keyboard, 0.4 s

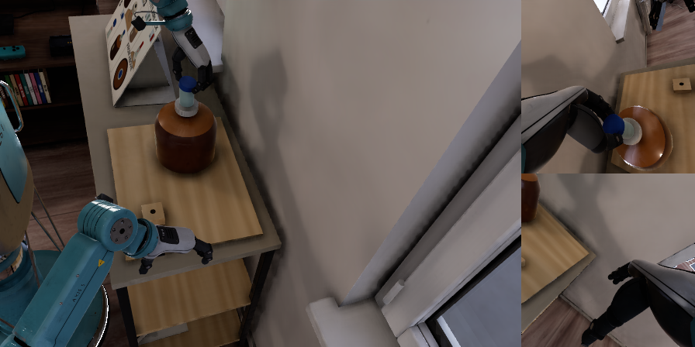R -57 786 423, 0 100 0, 94 0 34, 96, tips 15 -12 123, 21 106 124, 4 106 125. L -78 687 854, -14 99 8, -88 -16 44, 34, tips 15 -22 124, 24 -71 125, 6 -71 125. Camera 955, 11 76 65, 99 -14 0

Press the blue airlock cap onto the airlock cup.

L> a2 f4 w1 k3 l6 x15
